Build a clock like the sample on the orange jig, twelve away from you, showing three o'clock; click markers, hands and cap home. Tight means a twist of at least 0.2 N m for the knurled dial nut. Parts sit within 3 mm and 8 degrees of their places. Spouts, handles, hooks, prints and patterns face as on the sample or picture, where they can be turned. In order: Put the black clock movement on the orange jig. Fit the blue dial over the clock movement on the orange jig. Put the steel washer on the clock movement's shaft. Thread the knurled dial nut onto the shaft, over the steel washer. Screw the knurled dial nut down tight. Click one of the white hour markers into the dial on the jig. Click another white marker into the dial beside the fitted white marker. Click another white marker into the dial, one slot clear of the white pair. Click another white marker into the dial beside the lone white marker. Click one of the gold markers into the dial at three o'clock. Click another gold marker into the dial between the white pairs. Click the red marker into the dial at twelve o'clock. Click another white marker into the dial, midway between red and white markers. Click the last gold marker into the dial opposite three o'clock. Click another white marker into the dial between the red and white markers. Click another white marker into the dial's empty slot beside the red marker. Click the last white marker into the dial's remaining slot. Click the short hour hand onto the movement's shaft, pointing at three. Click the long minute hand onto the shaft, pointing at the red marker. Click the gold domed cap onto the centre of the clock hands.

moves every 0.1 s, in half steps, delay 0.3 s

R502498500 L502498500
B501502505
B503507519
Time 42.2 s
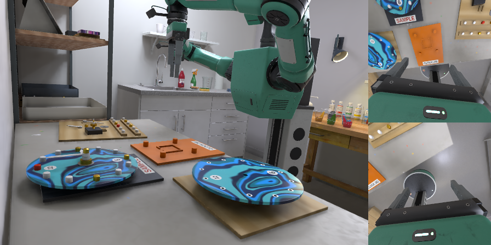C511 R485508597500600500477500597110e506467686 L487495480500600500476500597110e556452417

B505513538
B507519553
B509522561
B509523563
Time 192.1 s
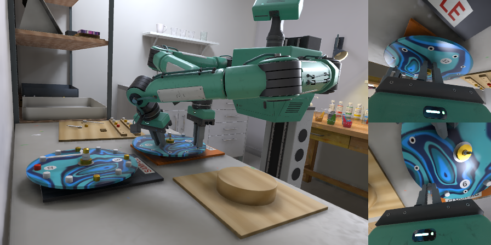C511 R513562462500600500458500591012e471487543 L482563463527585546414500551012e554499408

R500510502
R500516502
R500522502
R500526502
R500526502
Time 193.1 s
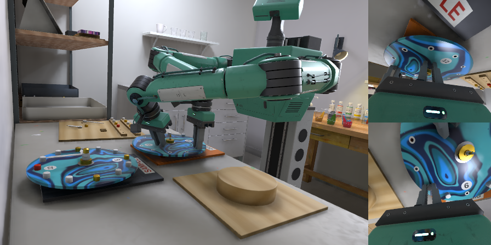C511 R513563462500600499458500591012e471488543 L482563463527585546414500551012e554499408

R500492502
hold
hold
hold
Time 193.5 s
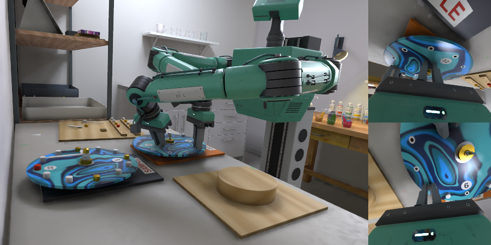C511 R513563462500600500458500591012e471488543 L482563463527584546414500551012e554499408

R500496502
R500500502500500500513
hold
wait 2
R500498502
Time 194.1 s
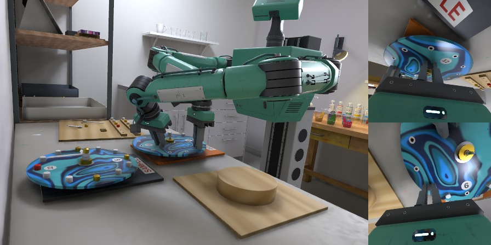C511 R513563462500600500458500591012e471488543 L482563463527584546414500551012e554499408

R500488502
R500474502
R494452508
R485440519500500500505
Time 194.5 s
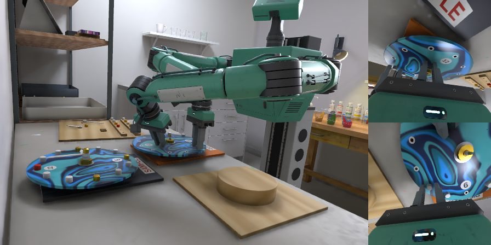C511 R513562463500600500458500591025e471488543 L482563463527585546414500551012e554499408

R466448541
R448466562
R435484577e467488587
R431494583e470490595
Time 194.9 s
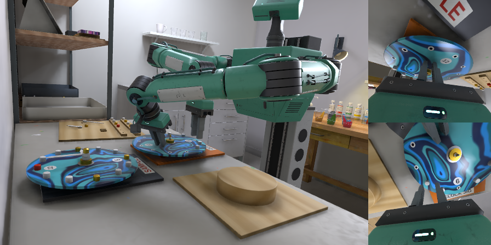C511 R511552465500600500458500591030e470483546 L482563463527585546414500551012e554499408

R431500585
R429500583
R427500583
R429500583
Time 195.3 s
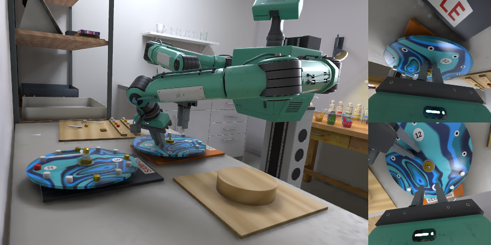C511 R497549481500600499458501591030e463480563 L482563463527585546414500551012e554499408

R431500583
R431498583e500502596
R431498581e505498588
R429498581
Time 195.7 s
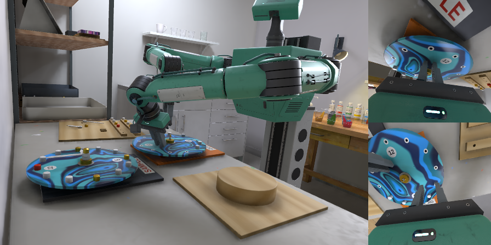C511 R482550498500600500458500591030e459481585 L482563463527585546414500551012e554499408

R431500581
R429500583
R431500581
R429500581e521504573
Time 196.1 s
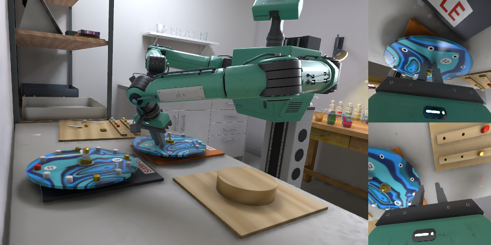C511 R467549515500600500458500591030e460481605 L482563463527585546414500551012e554499408

R431500581e523500567
R431502579
R442514566
R454530552
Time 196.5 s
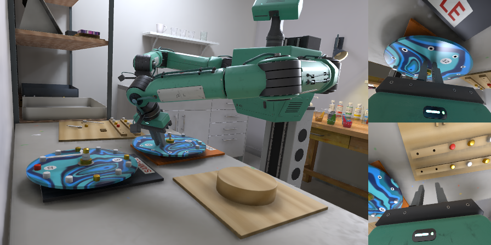C511 R452550532500600500458500591030e464483622 L482563463527585546414500551012e554499408

R473544531
R489550514
R498540502
R500528500
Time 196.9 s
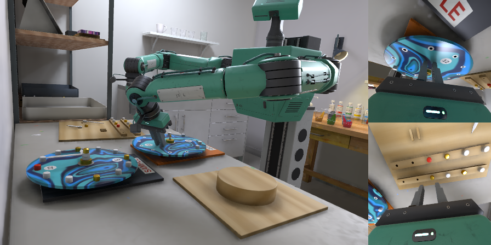C511 R441554545501600500458500591030e468485633 L482563463527585546414500551012e554499408

hold
hold
hold
R502500500
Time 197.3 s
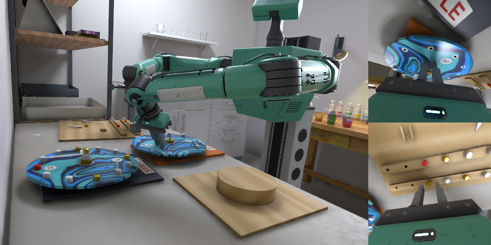C511 R440561546500600500458500591030e468489633 L482563463527585546414500551012e554499408

hold
R504500498
hold
hold
hold
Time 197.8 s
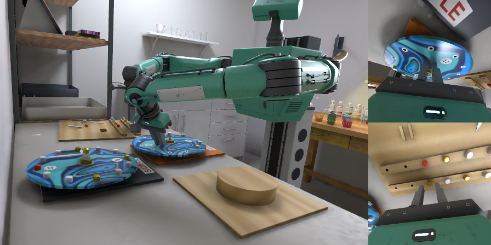C511 R440562547500600500458500591030e468489633 L482563463527585546414500551012e554499408

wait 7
R500510498
R500520498
R500524498
R500520498
R500512500
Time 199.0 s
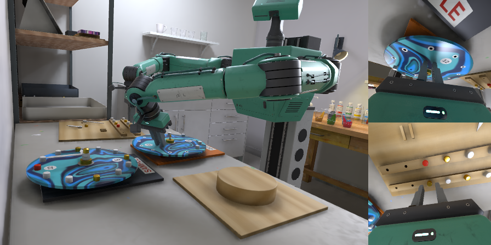C511 R440563546500600500458500591030e468489633 L482563463527585546414500551012e554499408

R502504500
hold
R502498500498500500470
hold
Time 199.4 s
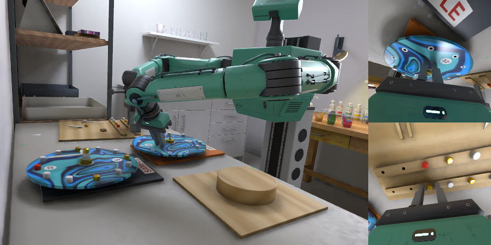C511 R440567546500600500458500591030e467491632 L482563463527585546414500551012e554499408

hold
hold
R500498498
R500486498
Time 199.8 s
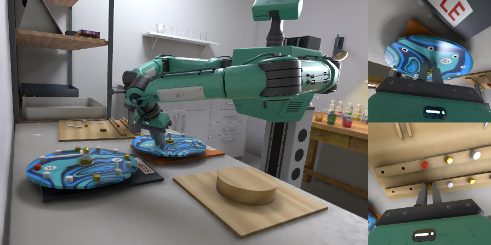C511 R440567546500600499458501591013e468491633 L482563463527585546414500551012e554499408

R502470498e500482498
R504442496
R510422490
R523428467502500500500
R540446442
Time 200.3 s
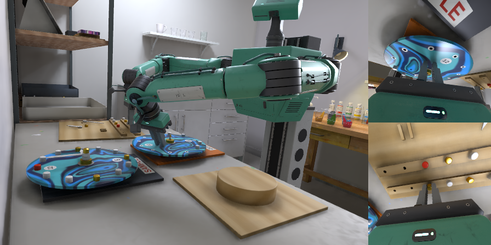C511 R440565546500600499458501591012e468490633 L482563463527585546414500551012e554499408

R557472420
R565488409e473486425
R566498405e473490415
R566500405e477492411
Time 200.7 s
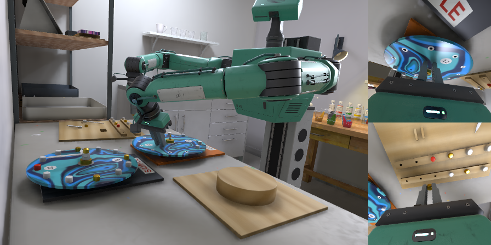C511 R444551540500600500458500591013e467484629 L482563463527585546414500551012e554499408

R566502405e480496407
R565500407
R563504412
R557512422
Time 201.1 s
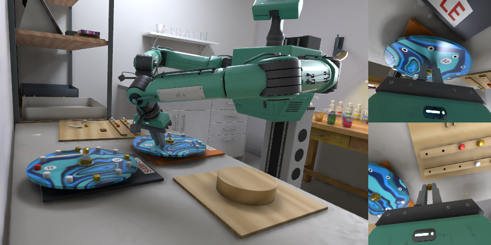C511 R458549520500600500458500591013e461482612 L482563463527585546414500551012e554499408

R540530442
R523542465
R510542488
R504528498
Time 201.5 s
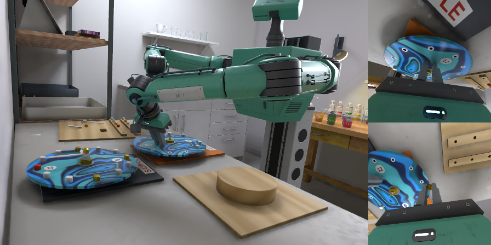C511 R471551502500600500458500591013e459482594 L482563463527585546414500551012e554499408

R500512500
hold
hold
R502500502
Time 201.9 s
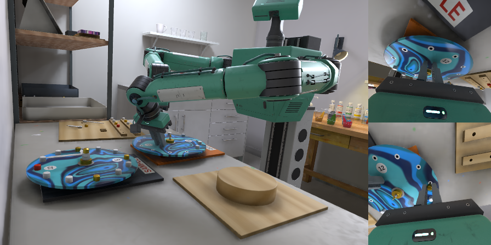C511 R474558498500600500458500591013e459486588 L482563463527585546414500551012e554499408

hold
hold
hold
hold
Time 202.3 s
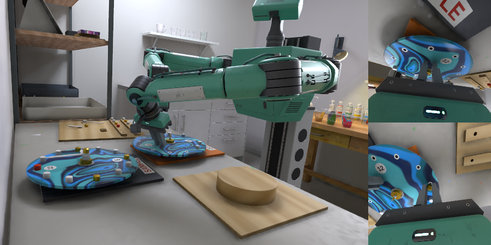C511 R474559498500600500458500591013e459486588 L482563463527585546414500551012e554499408

R500504502
R498510502
R500514502
R500514502e500502496
R500514502
R500510500
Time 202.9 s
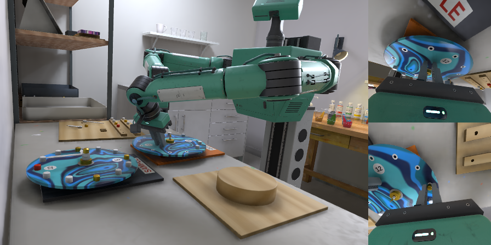C511 R474561498500600500458500591013e459487588 L482563463527585546414500551012e554499408

R502508500
hold
hold
R502510500
R500512500
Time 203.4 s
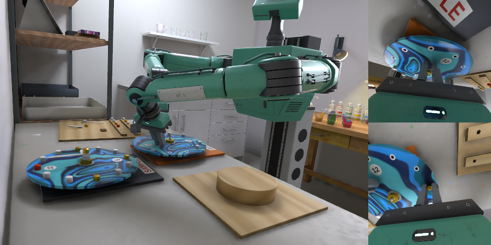C511 R474563498500600500458500591013e459487588 L482563463527585546414500551012e554499408

R500516500
R500518500
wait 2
R502512500
R502504500
R502500500
R502494500
hold
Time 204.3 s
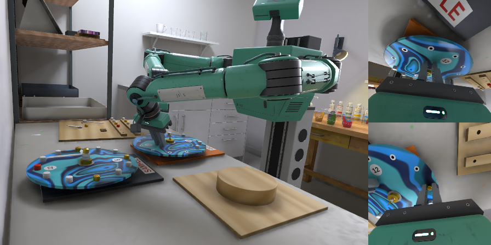C511 R474563498500600500458500591013e459487588 L482563463527585546414500551012e554499408

hold
hold
R500498500
hold
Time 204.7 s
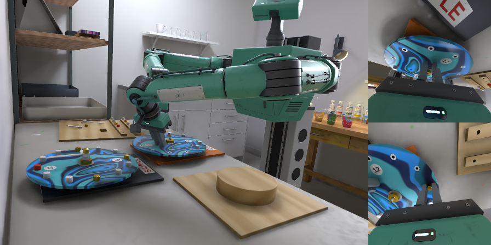C511 R474562498500600500458500591013e459487588 L482563463527585546414500551012e554499408

hold
R500494500
R500492500
R502496500
R502504500
R502510500
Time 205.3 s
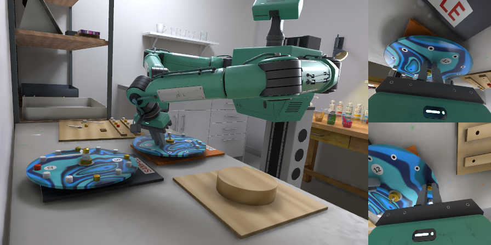C511 R473561498500600500458500591013e459487588 L482563463527585546414500551012e554499408

R500510500
hold
hold
hold
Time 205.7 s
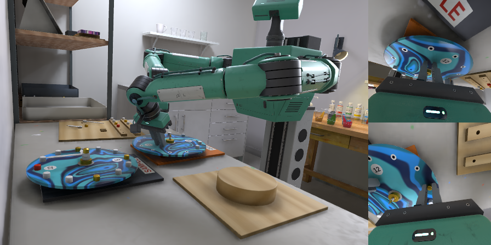C511 R474562498500600500458500591013e459487588 L482563463527585546414500551012e554499408

hold
hold
R500500500500500500512
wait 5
R502498500
R502492500
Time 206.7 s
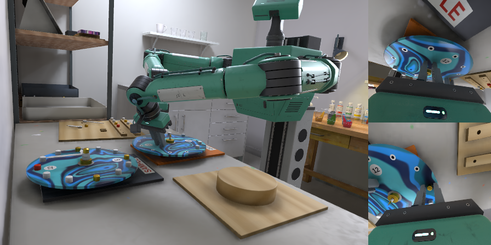C511 R473563498500600500458500591021e459488588 L482563463527585546414500551012e554499408

R502486500
R500484500
R500486500
hold
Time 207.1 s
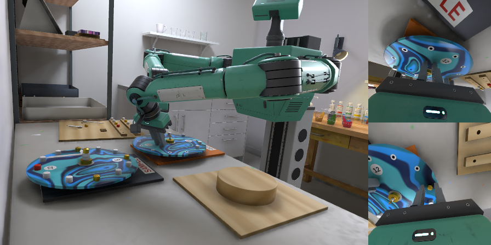C511 R474562498500600500458500591025e459487588 L482563463527585546414500551012e554499408

hold
R500500502500500500482
hold
hold
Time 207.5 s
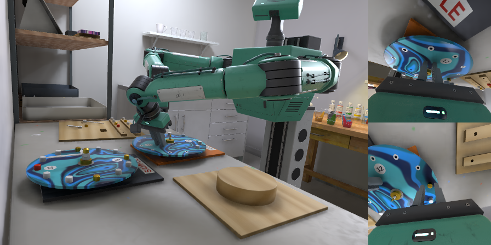C511 R474560498500600500458500591025e459486588 L482563463527585546414500551012e554499408

R502498500
R502500500
R502506500
R500516500
R500522500
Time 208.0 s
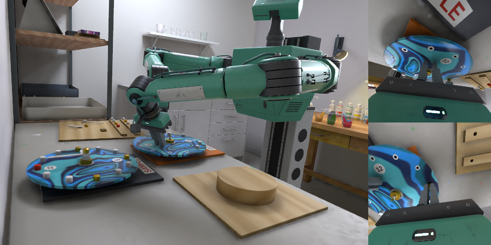C511 R474560498500600500458500591004e459486588 L482563463527585546414500551012e554499408

R500528500
R500536500
R500540500
R500540500
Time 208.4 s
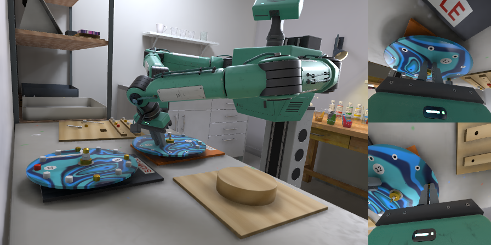C511 R474561498500600500458500591004e459487588 L482563463527585546414500551012e554499408

hold
hold
R500526500
R500512500
R500486500
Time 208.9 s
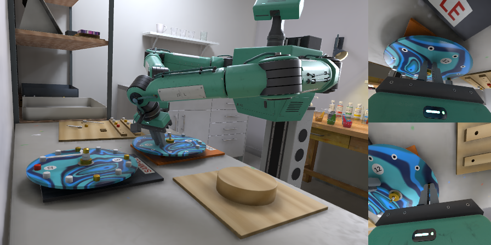C511 R474561498499600500458500591004e459487588 L482563463527585546414500551012e553499408

R498460502500500500526e502474504
R488440512
R475442529
R452464554
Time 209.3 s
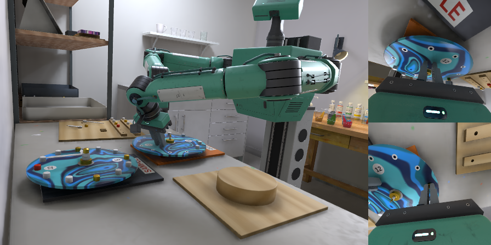C511 R473559498500600500458500591004e459487588 L482563463527584546414500551012e554499408

R431484573
R421496583
R419498583e511504580
R421500583500500500500e515500575
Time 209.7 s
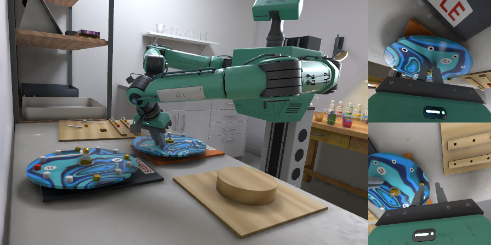C511 R466550506500600500458500591030e459481595 L482563463527584546414500551012e554499408

R421500583
R421500583
R419498583
R419500583
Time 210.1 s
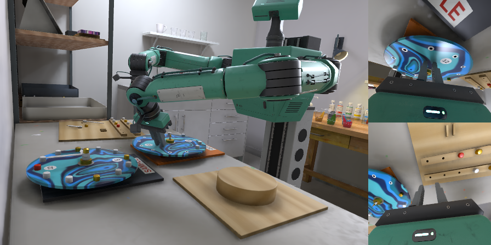C511 R449549523500600500458500591030e462482613 L482563463527585546414500551012e554499408

R423502579
R431512573e511504530
R442526560
R463542539500500502500
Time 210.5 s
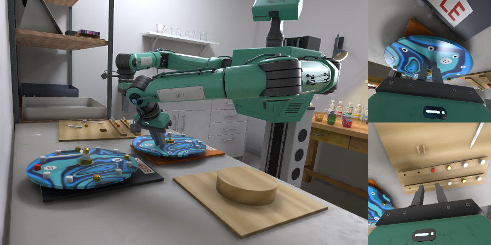C511 R432550541501600500458500591030e465484626 L482563463527585546414500551012e554499408

R483554519
R494546504
R500528500
R502514498
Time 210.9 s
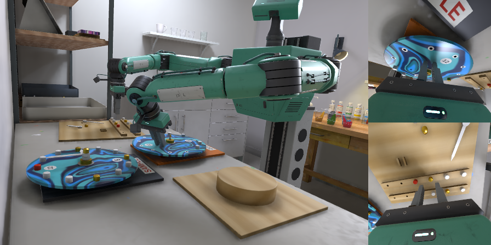C511 R421556552500600500458500591030e467486632 L482563463527585546414500551012e554499408

hold
hold
hold
hold
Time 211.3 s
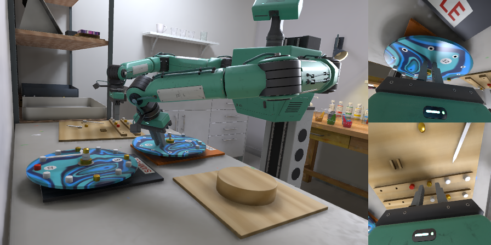C511 R421562552500600500458500591030e467489631 L482563463527585546414500551012e554499408

hold
hold
R502510498
R504520498
R504524500
R502522500
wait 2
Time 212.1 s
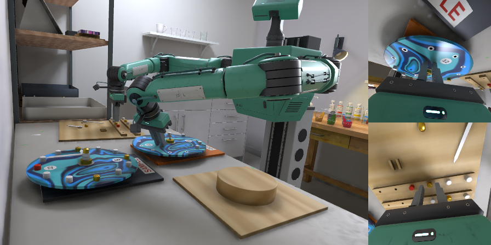C511 R421564552500600500458500591030e467490631 L482563463527585546414500551012e554499408

R502498498
R502500498500500500470
hold
hold
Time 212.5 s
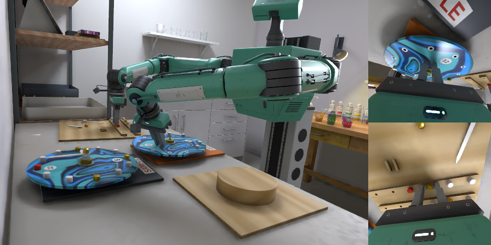C511 R421567552500600500458500591030e467491631 L482563463527585546414500551012e554499408

hold
R500492500
R500480500
R502458500
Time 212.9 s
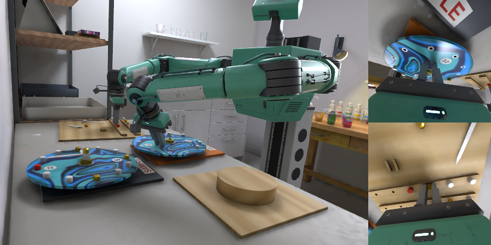C511 R421567552500600500458500591012e467491631 L482563463527585546414500551012e554499408

R506436498
R518426489
R537432475e500468494
R560454458
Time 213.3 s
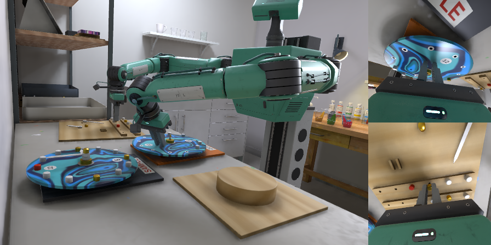C511 R421562552500600500458500591012e467490631 L482563463527585546414500551012e554499408

R578476445
R588492439
R592498436
R592500438
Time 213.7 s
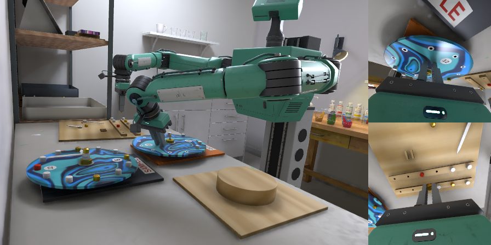C511 R430550546500600500458500591012e468484631 L482563463527585546414500551012e554499408

R590500439
R590500439e484488449
R590500437
R590498439
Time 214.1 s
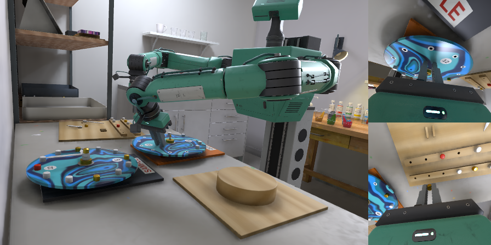C511 R449549533499600500458500591012e465484625 L482563463527585546414500551012e554499408

R590498439
R592500438
R590500439
R590500437e491494414
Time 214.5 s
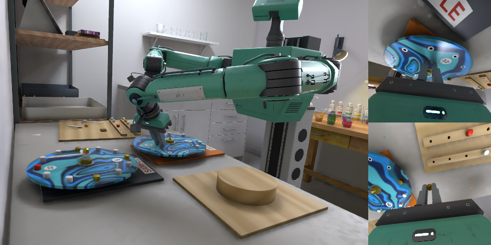C511 R468549520499600500458500591012e462482614 L482563463527585546414500551012e554499408

R590500439e496490406
R590498439
R590498439
R584504443
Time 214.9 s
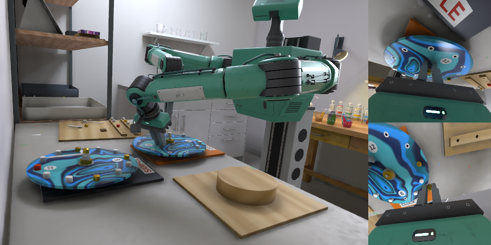C511 R486550507500600500458500591012e460481598 L482563463527585546414500551012e554499408

R578512447
R559524460
R537538475
R518542489e503522476
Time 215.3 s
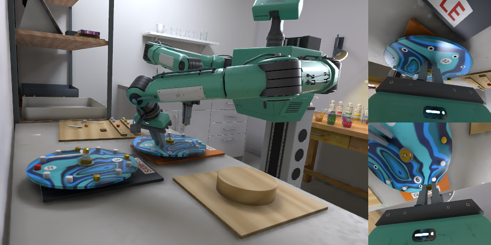C511 R503550496500600500458500591012e460480577 L482563463527585546414500551012e554499408

R506534498500500500500e502514488
R500518500
R500506500
hold
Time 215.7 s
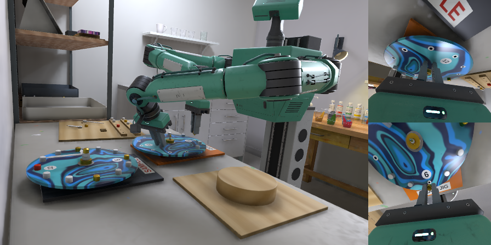C511 R512558490500600500458500591012e462483567 L482563463527585546414500551012e554499408

hold
hold
hold
R500500502
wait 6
R500504500
R500508500
R500512500
